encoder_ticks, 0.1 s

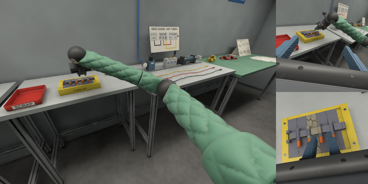R joints 82 15 -66 89 -136 87 55, 936 110 959, 68 12 -72, 17 -99 0, 25. L joints 16 48 36 145 -94 69 10, 512 381 1104, 81 -58 -7, -59 -81 -1, 110. Torso joints 446. Base. Camera 147 -24 1230, 82 -27 -50, -31 -95 1
2985,2218,1294,3062,502,3036,2673,25,2228,2595,2457,3692,973,2839,2157,110,446,0,0,2048

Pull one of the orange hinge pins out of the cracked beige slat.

2986,2206,1290,3046,500,3043,2679,25,2228,2595,2456,3693,973,2838,2157,110,446,0,0,2048
